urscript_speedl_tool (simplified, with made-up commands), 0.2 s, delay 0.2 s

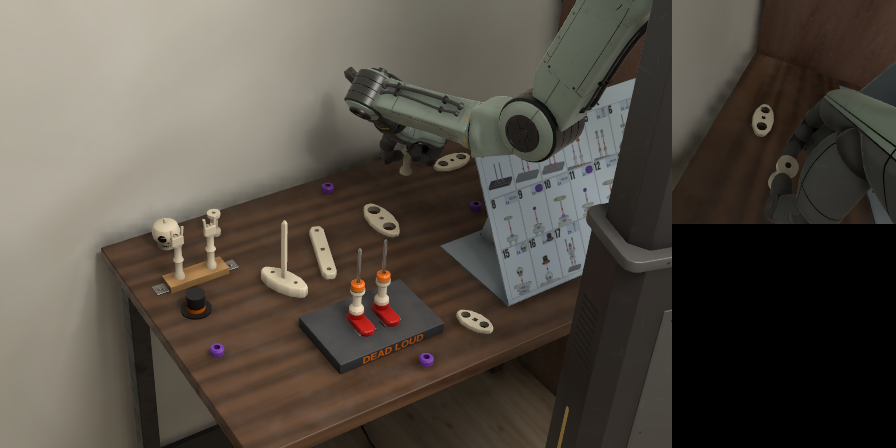R 172 1137 1745, -11 95 29, 93 -1 36, 7, tips 23 36 128, 24 73 130, 8 52 78, -13 50 69. Base. Camera 1216, 2 60 80, 100 -3 0

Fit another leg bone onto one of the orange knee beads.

speedl(in_tool([-0.088, -0.121, -0.161, 0.18, 0.01, -0.54]), a=5)
rq_move(255)
set_thumb([0.000, 0.000, 0.000])
set_index([0.000, 0.000, 0.000])
set_middle([0.000, 0.000, 0.000])
set_ring([0.000, 0.005, 0.002])
set_base([0.000, 0.000, 0.00])
